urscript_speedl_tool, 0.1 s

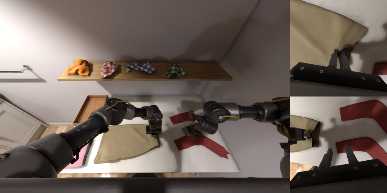R 268 637 259, -10 96 25, 94 1 35, 40. L 60 780 288, -1 100 0, 100 1 0, 10. Base. Head 0 48. Camera 1609, 0 74 67, 100 0 0

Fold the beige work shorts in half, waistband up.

speedl(in_tool([0.000, 0.000, 0.000, 0.00, 0.00, 0.00]), a=5) # right
rq_move(162) # right
speedl(in_tool([0.001, 0.017, 0.065, 0.00, 0.00, 0.00]), a=5) # left
rq_move(252) # left
set_base([0.000, 0.000, 0.00])
set_head([0.00, 0.00])
